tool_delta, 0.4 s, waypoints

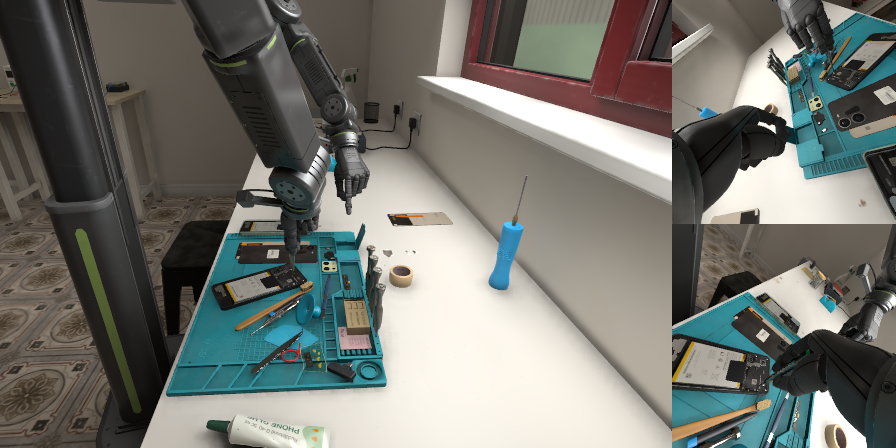R -70 343 582, -4 100 0, -7 0 100, 1, tips 11 33 104, 21 47 106, 5 44 104, -8 34 52, -18 34 47. L 26 338 781, -6 100 -1, -38 -1 92, 0, tips 28 -65 79, 24 -89 104, 5 -33 54, -8 -32 49, -18 -31 46. Base. Camera 1180, 1 45 89, 100 -2 0

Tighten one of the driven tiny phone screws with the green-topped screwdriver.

R499497501506500381499t501504499i499496499m500500500r500500500l500500500 L500500500500500500500t500500500i500497498m500500500r500500500l500500500 B500500500
